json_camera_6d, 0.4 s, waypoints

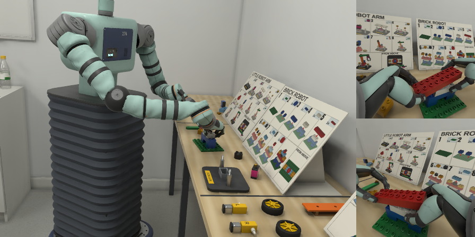R 133 63 1272, -20 55 81, 97 -1 25, 26, tips 13 18 105, 17 57 106, 3 57 105. L 109 27 1354, 13 85 -50, -97 1 -25, 25, tips 13 -22 104, 14 -59 105, 3 -60 105. Base. Camera 464, 7 -96 -28
{"right": {"position": [0.133, 0.063, 1.272], "rotation": [-0.143, -0.833, 0.534, 0.969, -0.007, 0.248], "gripper": 0.026, "thumb": [0.013, 0.018, 0.105], "index": [0.017, 0.057, 0.106], "middle": [0.003, 0.057, 0.105]}, "left": {"position": [0.109, 0.027, 1.354], "rotation": [0.206, -0.522, -0.828, -0.969, 0.006, -0.245], "gripper": 0.025, "thumb": [0.013, -0.022, 0.104], "index": [0.014, -0.059, 0.105], "middle": [0.003, -0.060, 0.105]}, "base": [0.000, 0.000, 0.000]}

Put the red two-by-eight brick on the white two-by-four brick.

{"right": {"position": [0.132, 0.065, 1.274], "rotation": [-0.141, -0.834, 0.534, 0.968, -0.005, 0.249], "gripper": 0.011, "thumb": [0.015, 0.045, 0.096], "index": [0.017, 0.039, 0.100], "middle": [0.004, 0.049, 0.102]}, "left": {"position": [0.111, 0.020, 1.350], "rotation": [0.218, -0.489, -0.845, -0.967, 0.007, -0.254], "gripper": 0.010, "thumb": [0.018, -0.058, 0.086], "index": [0.017, -0.034, 0.096], "middle": [0.004, -0.045, 0.100]}, "base": [0.000, 0.000, 0.000]}
